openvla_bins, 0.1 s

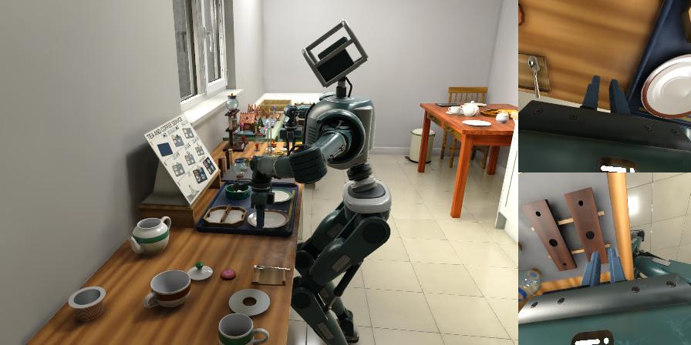R 161 -105 1957, 2 95 32, 99 3 -14, 15. L 4 176 1305, -2 97 23, 18 -23 96, 18. Base. Camera 1411, -2 -95 -33

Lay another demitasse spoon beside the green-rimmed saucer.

128 128 128 128 128 128 34 131 133 111 126 129 128 41 128 128 128
